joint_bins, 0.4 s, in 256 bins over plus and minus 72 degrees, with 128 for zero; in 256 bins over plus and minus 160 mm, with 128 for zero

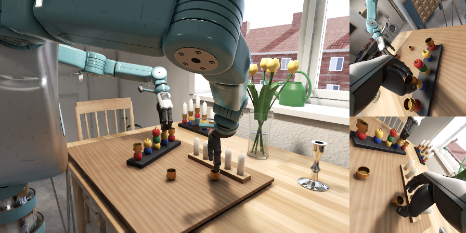R joints 86 58 -110 91 102 -26 -29, 511 -276 84, 0 0 -100, 64 76 0, 52, tips 15 13 124, 24 80 125, 7 81 125. L joints 80 13 -84 51 111 -69 -76, 540 32 126, 0 0 -100, 27 96 0, 23, tips 17 -28 125, 24 -66 125, 6 -66 125. Torso joints 303. Base. Camera 19 -706 374, 60 77 -23, 79 -62 0

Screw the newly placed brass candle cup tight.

128 128 128 128 128 128 128 138 128 128 128 128 128 128 128 128 128 128 126 129 124 129 125 123 19 128 126 128 128 130 127 128 130 127 128 128 128 128
